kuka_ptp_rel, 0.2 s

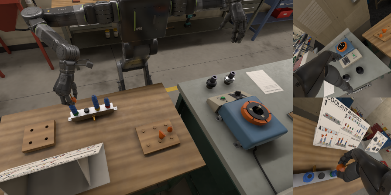R joints 105 95 -110 124 -129 70 -111, 370 -465 1014, 0 1 -100, 84 -54 0, 20, tips 15 27 125, 24 61 125, 6 63 125, -10 43 56, -22 42 51. L joints 101 86 -61 127 91 -94 41, 333 350 1224, 0 0 -100, -100 0 0, 96, tips 15 12 123, 21 -106 124, 4 -106 125, -13 -107 122, -28 -104 102. Torso joints 361. Base. Camera 917 -317 1640, -57 25 -78, 33 94 6

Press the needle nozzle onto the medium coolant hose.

R: PTP_REL {A1 -0.98, A2 2.03, A3 0.05, A4 -0.65, A5 -0.51, A6 -0.97, A7 -1.07}
R: GRIP(4.8)
